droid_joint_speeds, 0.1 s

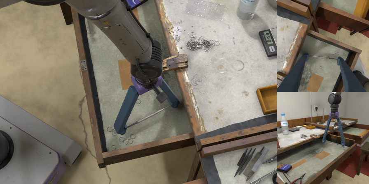R joints -32 54 106 0 20 62, 601 355 730, -1 -1 -100, -50 -87 1, 179. Torso joints 212. Camera 910 -110 2215, -23 32 -92, 85 53 -3

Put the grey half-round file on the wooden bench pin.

[0.01, -0.26, 0.19, 0.00, 0.07, -0.01, 0.07, 0.000]
